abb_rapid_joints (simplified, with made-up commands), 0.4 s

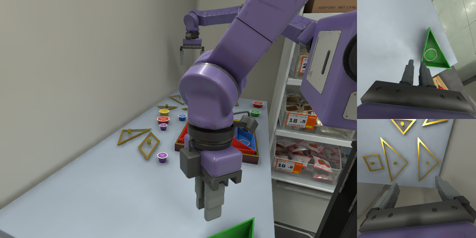R joints 121 38 45 59 92 101 -128, 620 -380 202, 0 0 -100, 96 27 0, 94. L joints 167 28 -25 130 -33 -41 61, 333 417 79, -6 6 -100, -69 72 8, 18. Torso joints 727. Base. Camera 293 675 355, 32 -86 -40, -93 -36 1
T_ROB_R: MoveAbsJ [121.4,38.0,45.1,58.6,91.9,101.2,-127.8], v10, fine, tool0;
T_ROB_R: g_MoveTo 94.0;
T_ROB_L: MoveAbsJ [167.3,27.6,-24.8,130.2,-33.2,-40.6,60.9], v10, fine, tool0;
T_ROB_L: g_MoveTo 17.9;
Set_torso [726.8];
Set_base [0.0,0.0,0.0];

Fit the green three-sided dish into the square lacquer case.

T_ROB_R: MoveAbsJ [121.3,38.0,45.1,58.6,92.0,101.2,-127.8], v10, fine, tool0;
T_ROB_L: MoveAbsJ [166.7,27.2,-25.5,129.7,-32.6,-39.9,60.0], v20, fine, tool0;
